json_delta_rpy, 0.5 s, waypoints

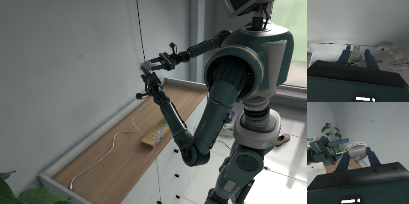R 526 -22 392, 52 86 0, 82 -50 29, 50. L 525 54 380, 80 -51 31, -25 18 95, 44. Base. Camera -104 895 809, 49 -71 -50, -84 -53 -8

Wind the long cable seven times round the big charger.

{"right": {"position": {"x": 0.0, "y": 0.1, "z": 0.3}, "rotation": {"roll": 0.0, "pitch": -0.3, "yaw": -0.1}, "grip": 0.37}, "left": {"position": {"x": -0.1, "y": 0.0, "z": 0.0}, "rotation": {"roll": 0.7, "pitch": -0.3, "yaw": 0.4}}, "base": {"forward": -0.2, "left": 0.3, "turn_left": 0.0}}
